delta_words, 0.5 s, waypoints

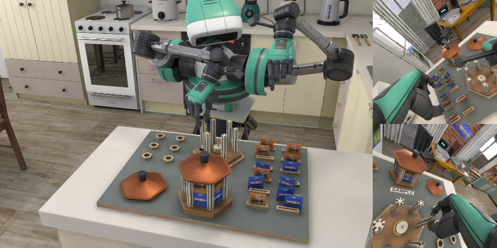R 33 571 1089, 0 100 0, -73 0 -69, 5, tips 18 32 124, 20 59 125, 6 45 63, -10 43 55, -22 42 51. L 262 429 1070, 2 100 0, 32 -1 95, 29, tips 15 -16 124, 15 -77 126, 6 -43 74, -10 -40 66, -22 -39 60. Base. Camera 718, -1 47 88, 100 3 0

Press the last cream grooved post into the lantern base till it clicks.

R right 1 down 1 away 2 tipaway 1 cw 1 tipleft 1 close 5t503521492i500480491m500500500r500500500l500500500 L right 0 open 1t500500500i500500500m500500499r500499500l500500500 B500500500
